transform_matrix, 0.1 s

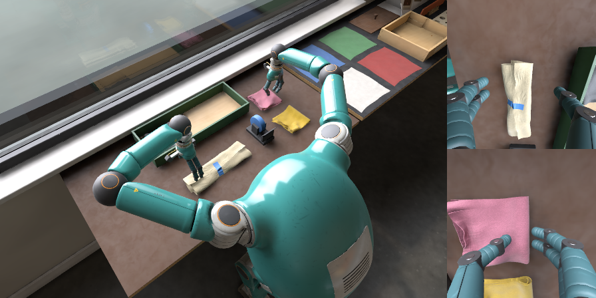R 595 -488 33, 0 3 -100, -4 -100 -3, 33, tips 0 -26 146, 12 25 147, -12 25 147. L 426 141 134, -1 -1 -100, 100 -2 -1, 108, tips 0 63 146, 12 -62 147, -12 -62 147. Base. Camera -185 440 1119, 48 -37 -80, -63 -78 -2
right matrix: 0.999 -0.036 -0.001 0.595 -0.036 -0.999 0.028 -0.488 -0.002 -0.028 -1.000 0.033; gripper: 0.033; thumb: 0.000 -0.026 0.146; index: 0.012 0.025 0.147; middle: -0.012 0.025 0.147
left matrix: 0.024 1.000 -0.011 0.426 1.000 -0.024 -0.014 0.141 -0.014 -0.011 -1.000 0.134; gripper: 0.108; thumb: 0.000 0.063 0.146; index: 0.012 -0.062 0.147; middle: -0.012 -0.062 0.147
base: 0.000 0.000 0.000

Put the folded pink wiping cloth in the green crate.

right matrix: 0.999 -0.044 0.002 0.595 -0.044 -0.998 0.040 -0.488 0.000 -0.040 -0.999 0.027
